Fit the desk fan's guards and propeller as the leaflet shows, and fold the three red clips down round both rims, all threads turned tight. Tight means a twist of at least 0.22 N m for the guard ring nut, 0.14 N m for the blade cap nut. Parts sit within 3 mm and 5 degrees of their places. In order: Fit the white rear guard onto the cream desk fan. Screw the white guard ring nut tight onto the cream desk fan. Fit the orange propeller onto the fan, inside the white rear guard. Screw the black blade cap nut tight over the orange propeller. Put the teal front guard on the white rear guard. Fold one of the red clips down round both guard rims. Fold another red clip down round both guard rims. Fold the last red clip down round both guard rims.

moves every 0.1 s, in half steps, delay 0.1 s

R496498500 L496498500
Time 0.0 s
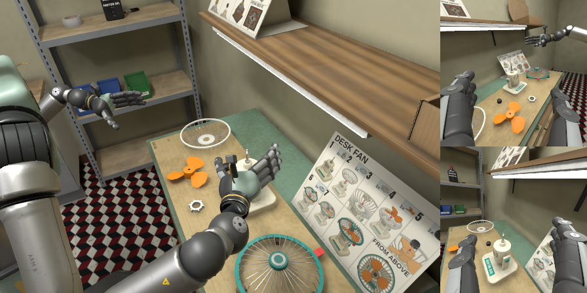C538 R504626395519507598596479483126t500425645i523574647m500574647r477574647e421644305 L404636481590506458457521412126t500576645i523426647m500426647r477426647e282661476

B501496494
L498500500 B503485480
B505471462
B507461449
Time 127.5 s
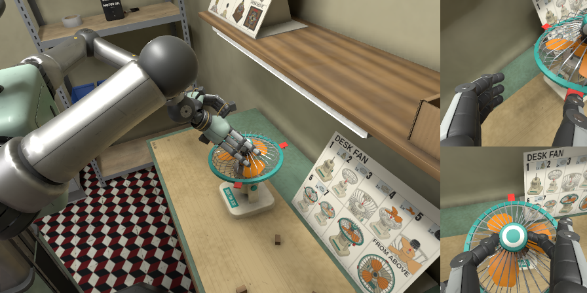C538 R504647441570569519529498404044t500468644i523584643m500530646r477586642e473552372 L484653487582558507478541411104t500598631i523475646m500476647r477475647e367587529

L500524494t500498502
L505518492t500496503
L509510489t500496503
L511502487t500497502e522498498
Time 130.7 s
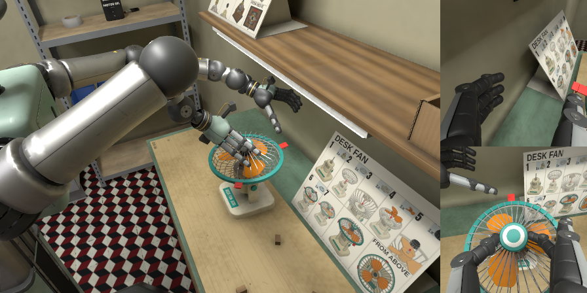C538 R504647440570569519529498404044t500468644i523584643m500530646r477585642e472552372 L548650482582542461446531421104t500597632i523475646m500476647r477475647e413598507

L501500480
L504500466
L507500458
L507502458
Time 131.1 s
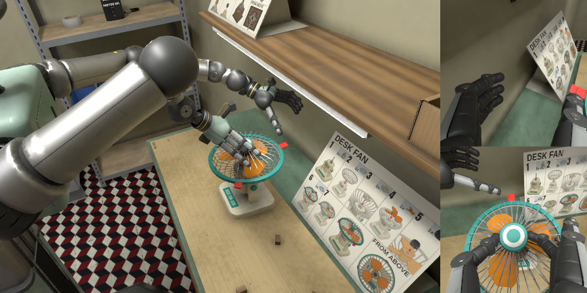C538 R504647440570569519529498404044t500468644i523588640m500530646r477585642e472552372 L549650478582542461446531421104t500597632i523475646m500476647r477475647e414599506

L507508460
L504516466
L502524478t500501499
L499530490
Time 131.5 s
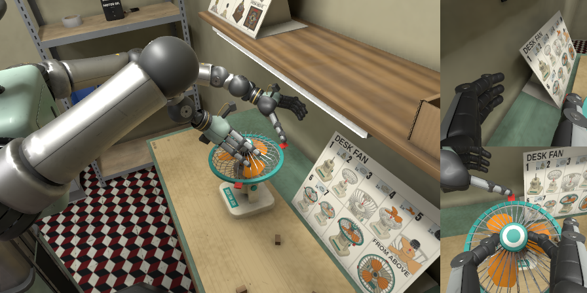C538 R504647440570569519529498404044t500468644i523589640m500530646r477585642e472552372 L551652470582542461446531421103t500597632i523475646m500476647r477475647e416601503

L498532496e513514483
L496536498t500503498
L496528498t500504497
L492524495
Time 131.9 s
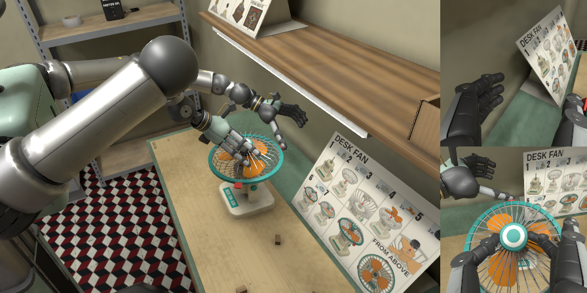C538 R504647440570569519529498404044t500468644i523589640m500530646r477585642e472552372 L551658469582542461446531421103t500597632i523475646m500476647r477475647e418604501

L486514493t500504496
L482506493t500505495
L481502491t500508492
L479502488t500510491
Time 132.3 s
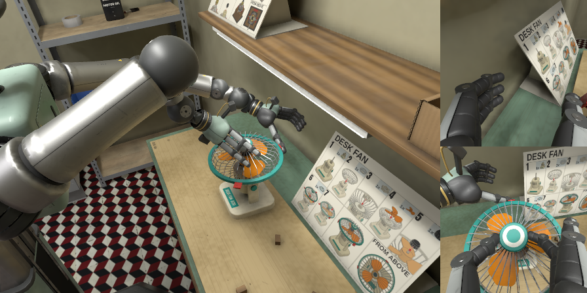C538 R504647440570569519529498404044t500468644i523589640m500530646r477585642e472552372 L550662469582542462447531421101t500595633i523475646m500476647r477475647e417606502

Lt500511491
Lt500509493
Lt500508494
Lt500507494
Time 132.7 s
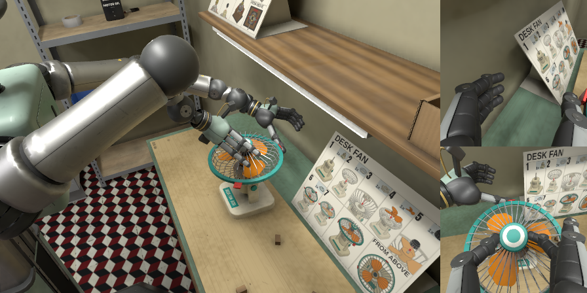C538 R504647440569569519529498404044t500468644i523589640m500530646r477585642e472552372 L549662470583541463449531420099t500593635i523475646m500476647r477475647e415606503

Lt500509493
Lt500512490
Rt500525492m500460482r500502499 L492502493t500515488
Rt500509498m500485496r500501499 L508498505502504504500t500516486
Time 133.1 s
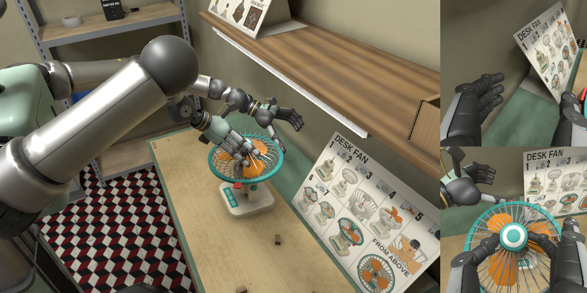C538 R504647440569569519528498404044t500468644i523589640m500530646r477585642e472552372 L548662469583541462448531420098t500591636i523475646m500476647r477475647e415606503

Rt500499500m500500501r500501500 L518494521502504506500
Rr500498501 L508486551502502506500t500511490
Rm500501500r500499501 L488478577504502506500t500506494
Rt500499500r500496502 L460476587504502506500t500500499e476468532
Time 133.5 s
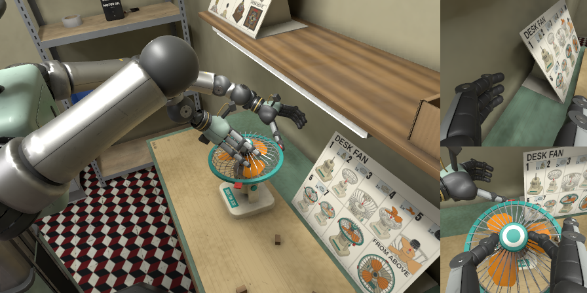C538 R504647440570569519529498404048t500466644i523589640m500532647r477586642e472552372 L551662473581544462446530421109t500603627i523475646m500476647r477475647e418604501

Rt500498500i500502499m500503499r500500501 L436478578503500508500t500494506
Rt500493500i500506496m500506499r500505497 L419482562503500508500t500493507
R498496498t500488500m500511499r500513490 L417486544504502506500t500494506
R498478496t500488501i500510492m500515500r500511492 L428490529504502506500t500495504
